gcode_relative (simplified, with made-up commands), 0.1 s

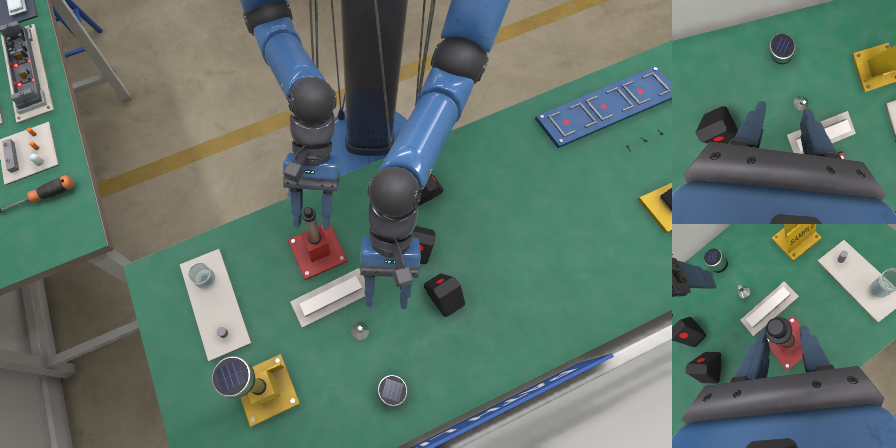R 490 -101 146, 60 -3 -80, -5 -100 0, 44. L 627 41 122, 50 0 -87, 0 -100 0, 50. Base. Camera 837 2 920, -40 -7 -91, -6 100 -5

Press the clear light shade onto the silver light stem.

T1 G91 G1 X0.0 Y0.0 Z0.0 A0.0 B0.0 C0.0 S45.9
